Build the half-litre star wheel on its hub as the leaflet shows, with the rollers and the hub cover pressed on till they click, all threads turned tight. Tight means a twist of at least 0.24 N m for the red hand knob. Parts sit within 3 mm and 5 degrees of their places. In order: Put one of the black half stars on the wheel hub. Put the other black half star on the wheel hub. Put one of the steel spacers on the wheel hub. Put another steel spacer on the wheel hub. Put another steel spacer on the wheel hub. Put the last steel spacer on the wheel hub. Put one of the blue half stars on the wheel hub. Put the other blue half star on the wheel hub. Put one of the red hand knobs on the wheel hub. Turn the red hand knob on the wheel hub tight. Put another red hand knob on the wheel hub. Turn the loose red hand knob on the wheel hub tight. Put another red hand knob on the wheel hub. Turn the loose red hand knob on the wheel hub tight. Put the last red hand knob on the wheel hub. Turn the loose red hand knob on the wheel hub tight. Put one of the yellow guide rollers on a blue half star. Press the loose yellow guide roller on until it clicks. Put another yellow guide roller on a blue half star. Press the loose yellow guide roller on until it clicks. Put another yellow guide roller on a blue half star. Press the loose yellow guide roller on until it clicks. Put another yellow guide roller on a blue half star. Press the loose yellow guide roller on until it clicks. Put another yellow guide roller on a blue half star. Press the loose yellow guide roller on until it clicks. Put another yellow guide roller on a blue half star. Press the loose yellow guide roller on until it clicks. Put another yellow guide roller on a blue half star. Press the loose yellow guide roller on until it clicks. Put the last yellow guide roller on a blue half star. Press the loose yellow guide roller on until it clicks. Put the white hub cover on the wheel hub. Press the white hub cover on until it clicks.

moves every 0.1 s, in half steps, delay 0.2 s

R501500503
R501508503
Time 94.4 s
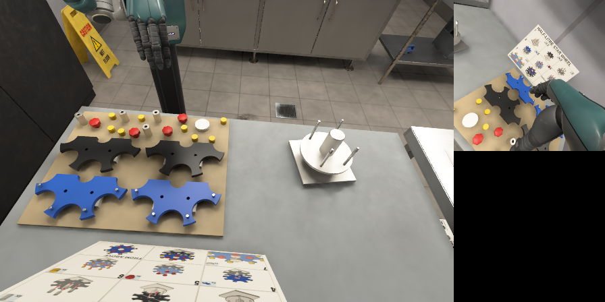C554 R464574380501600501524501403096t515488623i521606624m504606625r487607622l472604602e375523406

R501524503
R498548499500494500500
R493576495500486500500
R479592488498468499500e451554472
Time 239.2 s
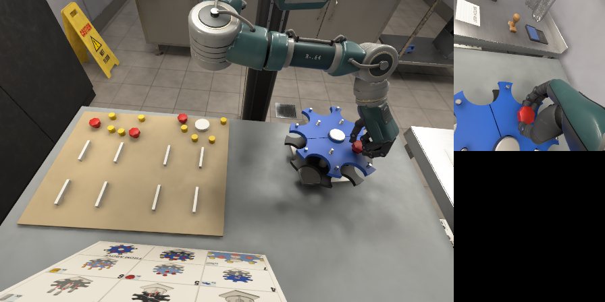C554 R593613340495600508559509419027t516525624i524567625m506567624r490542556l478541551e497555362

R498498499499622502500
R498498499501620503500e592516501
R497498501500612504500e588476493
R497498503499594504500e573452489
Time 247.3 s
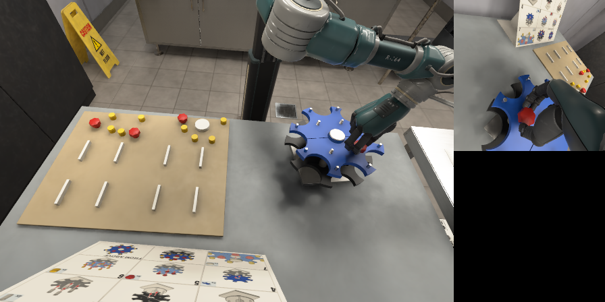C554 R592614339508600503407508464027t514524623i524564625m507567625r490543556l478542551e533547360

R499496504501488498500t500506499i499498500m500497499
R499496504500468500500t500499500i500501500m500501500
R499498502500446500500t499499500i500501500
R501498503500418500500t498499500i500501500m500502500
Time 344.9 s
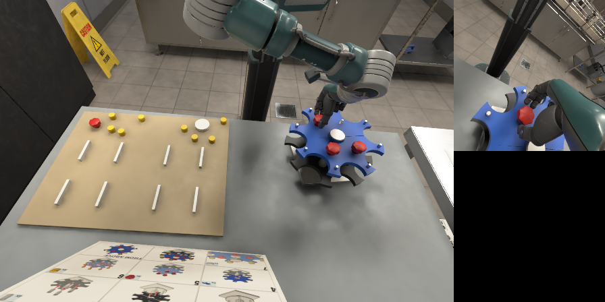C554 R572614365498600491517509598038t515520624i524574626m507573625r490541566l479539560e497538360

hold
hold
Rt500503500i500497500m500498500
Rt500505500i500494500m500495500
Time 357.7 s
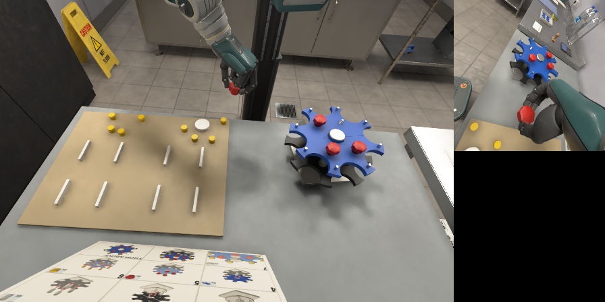C554 R513595374491600503597509480026t515525624i524567625m506567625r490542556l478542551e432538427

R621510493498408499500e598510340
R618510494500408500500e617512352
R618510494500410500500e635520367
R618510494500410500500e647516385
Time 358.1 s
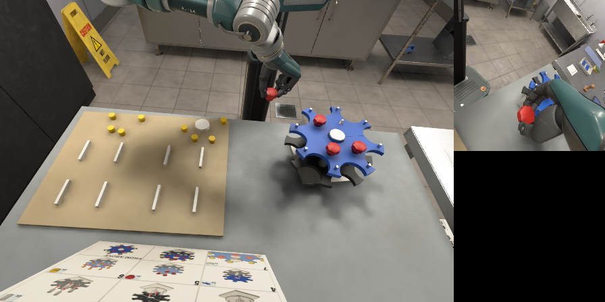C554 R537597371491600496590509543026t515525624i524567625m506567625r490542556l478542551e448540391

R618512494500410500500e657516404
R617514496498410499500e664512424
R615514495498410499500e667512444
R609516495500414500500e669496462
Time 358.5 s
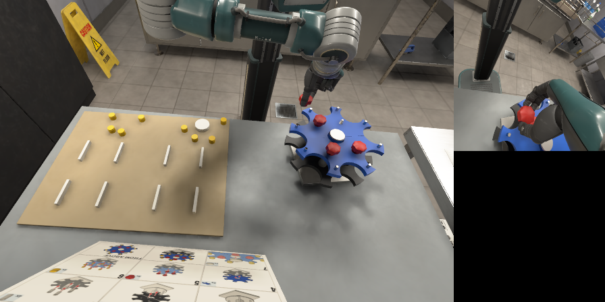C554 R561600369495600492545509589026t515525624i524567625m506567625r490542556l478542551e479544366

R594518495500426500500e645492481
R574518496498442499500
R548520499498462499500t500513497i499494499m500491497r500501499
R525522501498480499500
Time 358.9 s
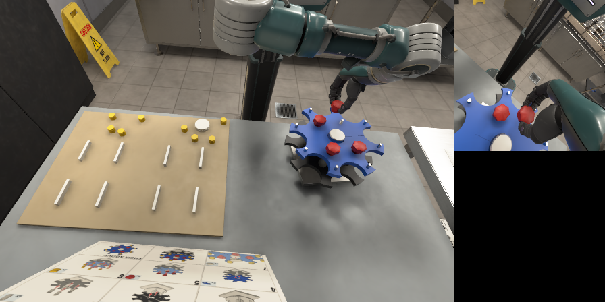C554 R584603367500600492487508599026t515525624i524567625m506567625r490542556l478542551e512544358

R508514501
hold
R501500503
R501500503500500500500
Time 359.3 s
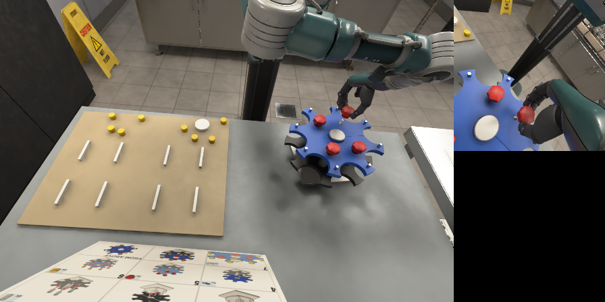C554 R590607367502600491469509595027t515525625i524567625m506567625r490543555l478542550e523546358

hold
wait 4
R500500504
hold
hold
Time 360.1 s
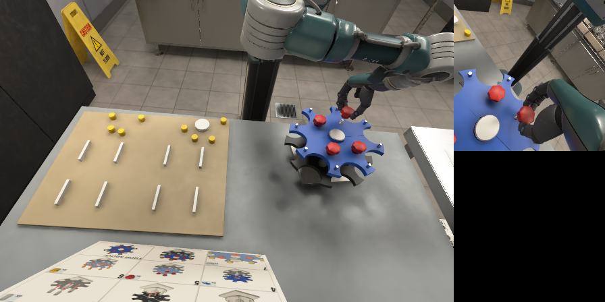C554 R590607367503600491469509595027t515525625i524567625m506567625r490543555l478542550e523546358

hold
R500504500
R500508500e504498501
R500510500
R502508501
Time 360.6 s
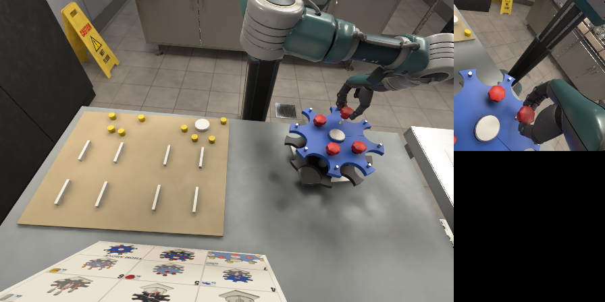C554 R590608367503600491469509595027t515525625i524567625m506567625r490543555l478542550e522546358

R501510503
R501508503
R501510503
R501512503
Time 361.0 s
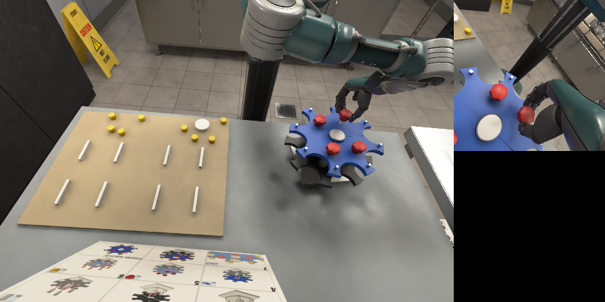C554 R590610366502600491469509595027t515525625i524567625m506567625r490543555l478542550e523546358

R501512503
R501510503
R501506503
hold
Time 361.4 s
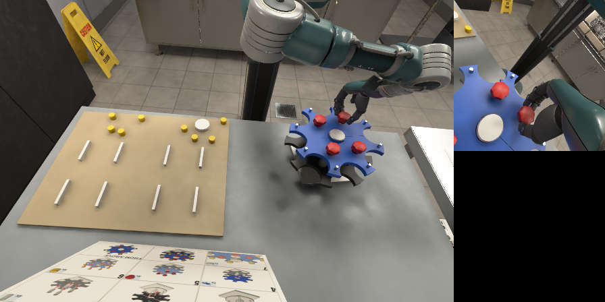C554 R590613366502600491469509595027t515525625i524567625m506567625r490543555l478542550e523548359

hold
hold
R501500503500532500500t501516496i499494498m500491496
R501500503500568500500e453506499
R501500503499598497500
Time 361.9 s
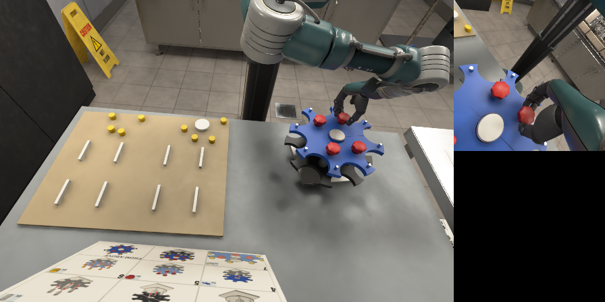C554 R590613366502600491471509595027t515524625i524567625m506567625r490543555l478542550e521549359

R501500503498612499500t501518495i499493498m500490496e415504504
R502500501500618500500t502520495i499492498m500489496
R503500499500618500500t504522494i499491498m499488496e415492510
R503500499499612497500t505523493m499487495
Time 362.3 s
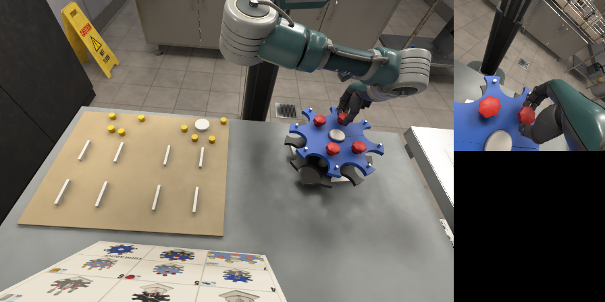C554 R590613367497600491530509595027t513525625i524566625m507567625r490543555l478542550e510550359

R501500498498604499500
R501500498498596499500i498490497
R500500500498590499500
R500500500498588499500e478500507
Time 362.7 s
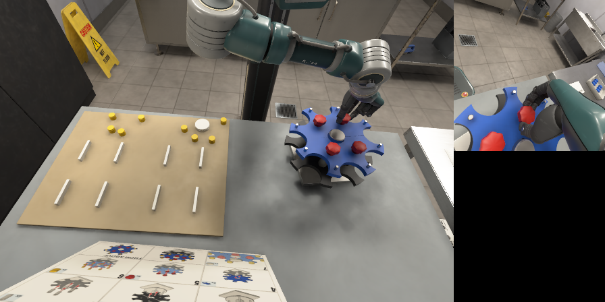C554 R590613366492600496589509546026t515526624i524567625m506567625r490543555l478542550e495547361

R500500500498588499500
R500500500498590499500
R500500500500594500500t501521494i498489497
R500500500500606500500
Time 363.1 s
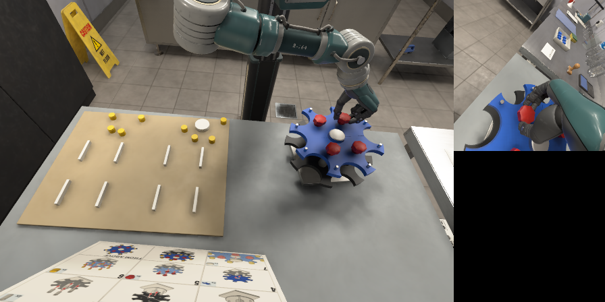C554 R590613366491600502598509484026t516526624i524567625m506567625r490543555l478542550e490547362

R500500500499616502500t501519494m500488495
R500500500497620501500t500516496i498491498m500489496e575548495
R498500499497620501500t500519494i498490497m500488495
R497500501500614500500t500518495i499492497m500490496e586532499
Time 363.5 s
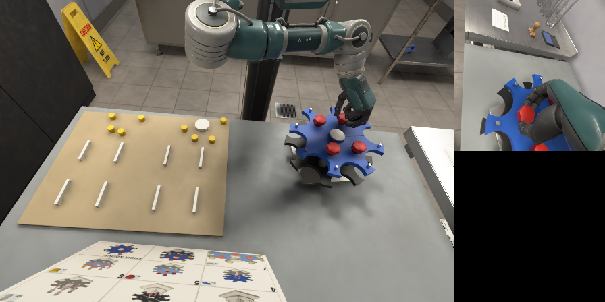C554 R590613366495600508563509423026t516526624i524567625m506567625r490543555l478542550e497556362

R497498501499598502500t500517496i499493498m500491497e578494492
R497498501499558502500t501516496m499492497
Ri499494499
Rt502519495i499493499m499490497
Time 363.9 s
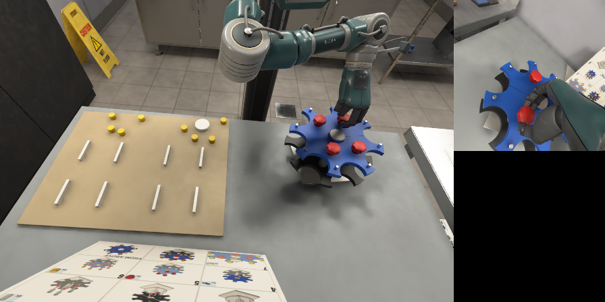C554 R590613366502600509489510401027t515524624i523566625m507566625r490543555l478542550e513562362

R499498502499500502500t502522494i499492498m500489496
Rt502524493i498490497m500489496
hold
Rt501517496i499493498m500492497e494490498
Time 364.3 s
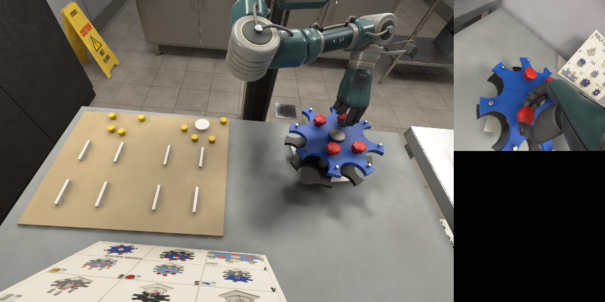C554 R590613366502600509479509403027t515524625i524566625m506566625r490543555l478542550e516561361

R501498503501496498500t500505499i500498499m500498499e496480494
R501498503501488498500t500499500i500501500m500501500e495468492
R503498503500466500500t500499500i500502500m500501500e478460490
R503498503500440500500t500498500i500502500m500502500
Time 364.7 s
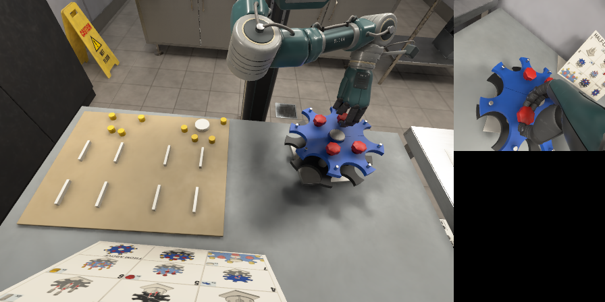C554 R590613366502600509480509402027t515524625i524566625m507566625r490543555l478542550e516560361

R504498501500410500500t499498500i500502500m500502500
R503500503500390500500t499496500i500504500m500506500r500499502l500499501
R503500503500380500500t500498500i500504500r500498506l500499503
R503500503500380500500r500499505l501498506
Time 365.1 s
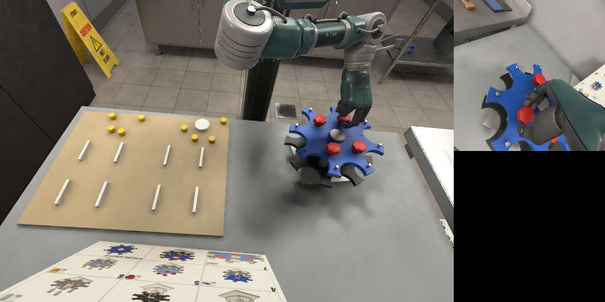C554 R590613366499600509520509402033t516521625i524569625m507569625r490543555l478542550e508552359

R503500503500390500500m500501500r500498504l501499504e450452507
R503498503500400500500r500499505
R503498503500410500500t500501499l500500502
R503498503503418499500
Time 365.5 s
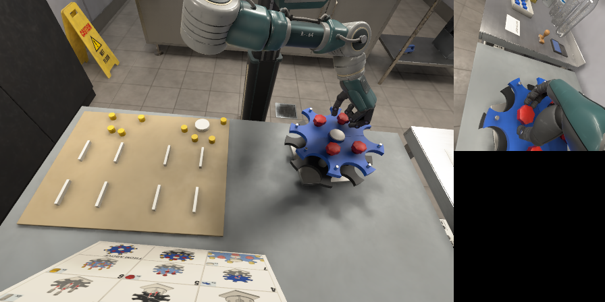C554 R590613366492600505585509448039t515519625i524573625m507574625r490541561l479540555e494544361

R503498503503422499500t500501500r500500502
R503498503500422500500l500500502
R502500505500418500500e521514495
R502500507502416501500
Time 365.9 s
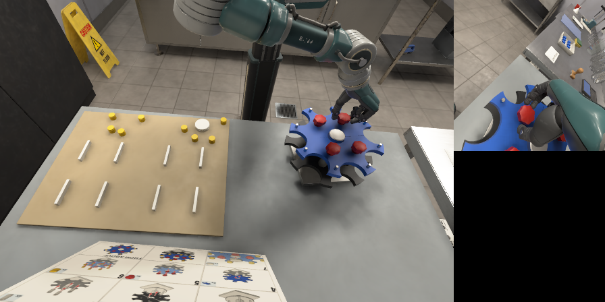C554 R590613366491600500599509506038t515520624i524573625m507574625r490540565l478540557e494536360

R500500504502408501500l501499501
R500500506500394500500e557536492
R500498506500382500500
R500498504500378500500e586512493
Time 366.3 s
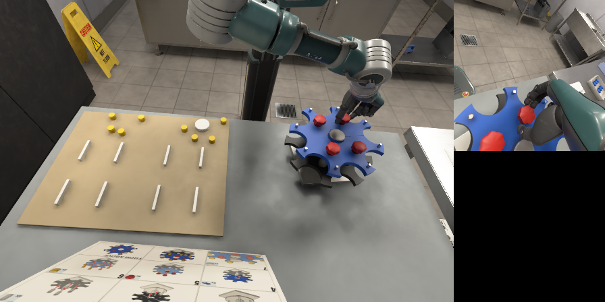C554 R590613366492600495579509561038t515520625i524573625m507574625r490540566l479540559e500541359

R499500504500376500500
R497500503499376502500e590492500
R497500503499376502500
R498498499497378501500e577480506
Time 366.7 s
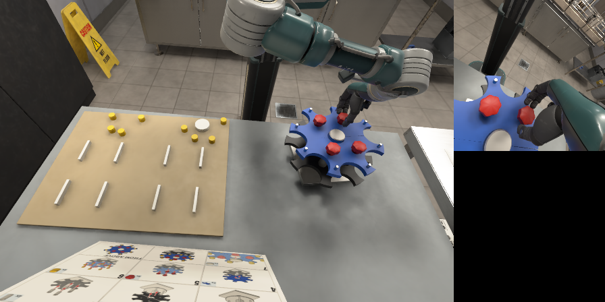C554 R590613366500600491506509599038t515520625i524573625m507574625r490540566l479539559e516545358

R498500499497380501500
R498500499497386503500e555476508
R498500499497408503500
R498498499497448501500
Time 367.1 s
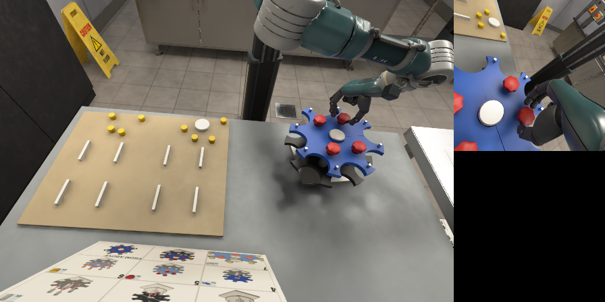C554 R590613367507600494428509569038t515520625i524573625m507574625r490540566l479539559e530542359

R500500500
hold
hold
Rt500505500i500497500m500496500
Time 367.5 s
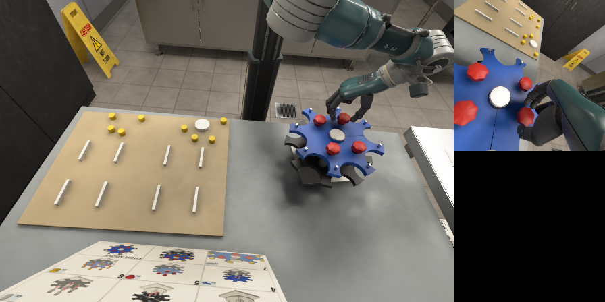C554 R589613366509600497406509533038t515520625i524573625m507574625r490540566l479539559e535539360

R502500501i500496500m500495500
Rt500505500m500495500
Rt500500499i500496500m500495500
R501500503500502500500i500496500m500498500
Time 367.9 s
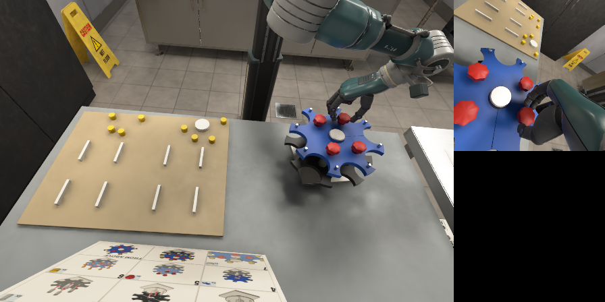C554 R590613366509600497406509533033t515522625i524571625m507571625r490540566l479539559e535539360

R501500503500508500500t500499500m500500499
R501498503500526500500i500496500
R503498503500548500500t500508499i500498500m500495499r500501499
R503500503500576500500t501515497i499495498m499492498r500500497l500500497e474514496
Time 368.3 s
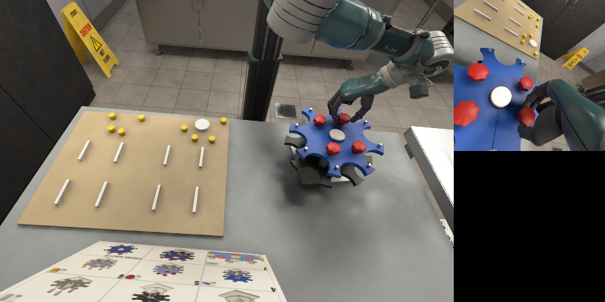C554 R590613366508600497407509535031t515522624i524567625m507569625r490540566l479539559e535539360

R502500505500598500500i499494498
R502500505500610500500t502514497i499493498m499492498r500500497e447516493
R505500504501614498500m500492497r500500497l501501497
R506498502499614497500t501515496i499492498m500491497e425508495
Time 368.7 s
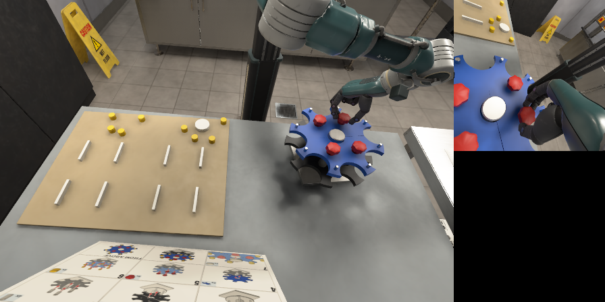C554 R590613366505600493435509575028t515524624i524566625m506568625r491540564l479539557e530542359

R506500502498614499500t501517496i498490498m500490497r500500497
R504500501500612500500t500516496i498491498r499500497l500500498
R504500500500612500500t501518495i498490497l500500498e414494506
R505500498498614499500t500516496i499491497r500501498l500500498
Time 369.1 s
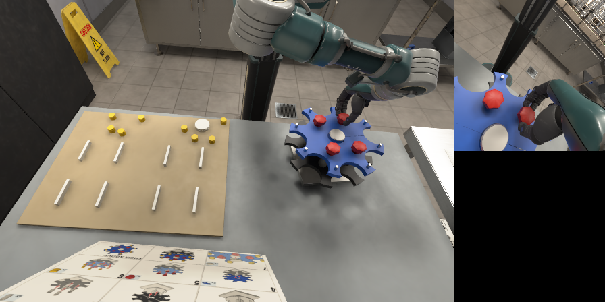C554 R590613366499600491510509599027t516525624i524566625m506567625r491540561l479540554e516544358

R505500498498612499500t501518495i499490497m500489496r500501498l500501498e433470508
R503500497498598499500t501520494i498489497e450454507
R503500497498584499500t501522494m499488496r499501499e473444504
R501500496498576499500l500501499
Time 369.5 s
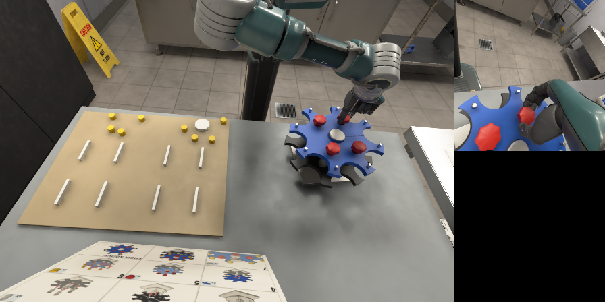C554 R590613367492600495578509562027t515524624i524566625m506567625r490540558l479540552e500541359

R501500498498574499500i498489497r500502499e488466504
R501502498497572501500e480516503
R501502498497572501500t500520494m500489496
R499502497497580501500t499516496i499492498m500492497
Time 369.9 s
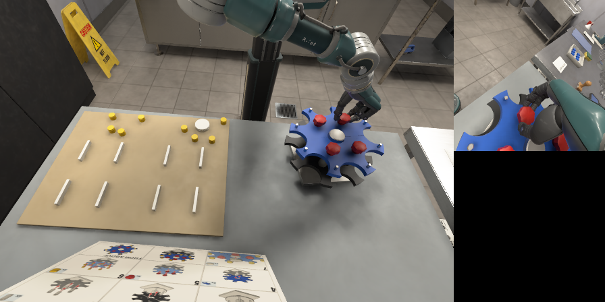C554 R591613367492600501599508510027t516524624i524566625m506566625r490541556l478542551e496532360

R500502496497588501500t500519495i499491497m500490496e504554501
R499502497499598502500t500521494i498490497m500489496
R499500497500606500500t500522494i498489497
R499502497497612501500e563544492
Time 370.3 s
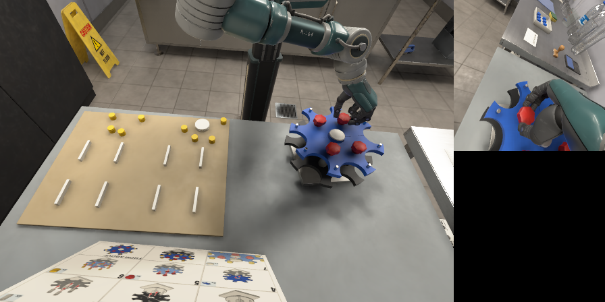C554 R591613366492600505589509456027t516524624i524566625m506566625r490542556l478542551e494541361

R498500499497614501500t500522493
R497500501499614502500e584542498
R497500501500614500500e590524500
R497500503499612502500t500520494i499492497m499490496e592480495
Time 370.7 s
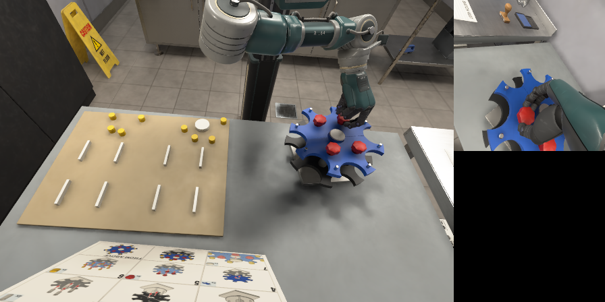C554 R591613366498600509533509406027t515524624i524565625m507566625r490542556l478542551e505551360

R498500506499604502500t500516496i499494498m499492497e584454494
R498498506499582502500e563454497
R499498504500544500500m500492497
hold
